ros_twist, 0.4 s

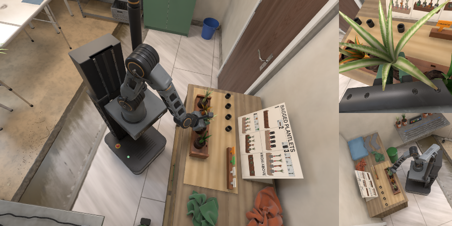R 434 216 184, 45 71 -53, 84 -54 -1, 15. Base. Camera 468 -260 965, -25 41 -88, 74 67 11

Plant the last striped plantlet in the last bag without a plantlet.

twist: {linear: {x: 0.000, y: 0.001, z: -0.045}, angular: {x: 0.00, y: 0.00, z: 0.00}}
gripper: {position: 0.008}
cmd_vel: {linear: {x: 0.000, y: 0.000}, angular: {z: 0.000}}
